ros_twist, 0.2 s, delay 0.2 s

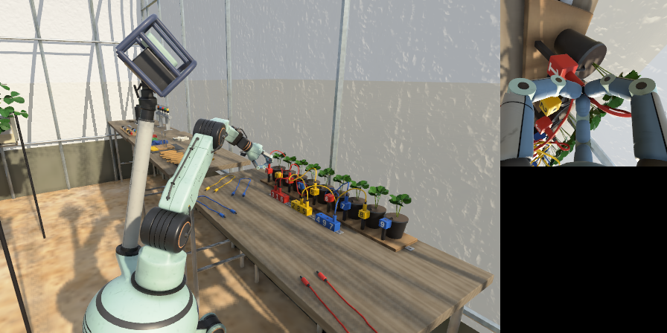R 630 391 116, 76 -12 -64, 62 -12 77, 6, tips 0 -12 130, 10 5 131, -10 5 131. Base. Camera -232 -827 561, 50 81 -30, 85 -52 -1

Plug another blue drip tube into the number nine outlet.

twist: {linear: {x: -0.162, y: -0.041, z: 0.066}, angular: {x: -0.39, y: 0.39, z: 0.51}}
gripper: {position: 0.023}
thumb: {thumb_x: 0.000, thumb_y: 0.008, thumb_z: 0.002}
index: {index_x: -0.006, index_y: -0.006, index_z: 0.000}
middle: {middle_x: 0.005, middle_y: -0.007, middle_z: 0.000}
cmd_vel: {linear: {x: 0.000, y: 0.000}, angular: {z: 0.00}}
